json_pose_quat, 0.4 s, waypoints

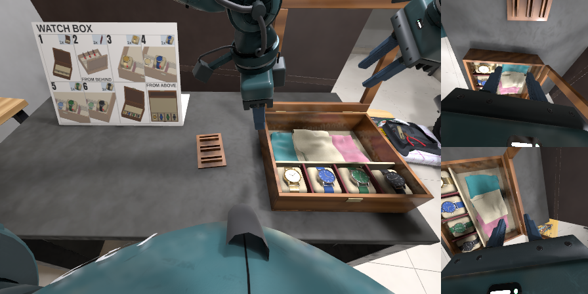R 517 -268 238, 37 23 -90, 92 4 39, 39. L 427 -42 184, 19 -21 -96, 98 3 19, 51. Base. Head 6 49. Camera 107 8 432, 66 7 -75, 10 -100 0
{"right": {"position": [0.517, -0.268, 0.238], "rotation": [0.060, 0.657, 0.720, 0.216], "gripper": 0.039}, "left": {"position": [0.427, -0.042, 0.184], "rotation": [0.142, 0.696, 0.704, -0.006], "gripper": 0.051}, "base": [0.000, 0.000, 0.000], "head": [0.100, 0.851]}

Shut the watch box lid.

{"right": {"position": [0.526, -0.257, 0.287], "rotation": [0.109, 0.654, 0.717, 0.216], "gripper": 0.042}, "left": {"position": [0.390, 0.039, 0.196], "rotation": [0.112, 0.714, 0.691, -0.011], "gripper": 0.059}, "head": [0.101, 0.851]}
